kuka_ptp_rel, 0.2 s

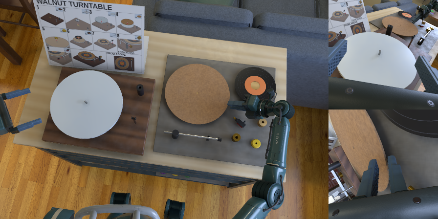R joints 64 41 -42 48 -74 87 13, 613 -305 41, 20 76 -62, -16 -60 -79, 16. L joints 63 99 -57 96 -15 59 -74, 440 398 237, 55 -80 -24, -82 -57 0, 108. Torso joints 334. Base. Camera 195 -79 1137, 31 4 -95, 14 -99 0

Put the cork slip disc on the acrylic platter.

R: PTP_REL {A1 -0.83, A2 -0.57, A3 -0.21, A4 0.48, A5 -0.13, A6 -1.19, A7 0.06}
L: PTP_REL {A1 0.00, A2 0.03, A3 -0.03, A4 0.00, A5 0.05, A6 0.01, A7 -0.05}
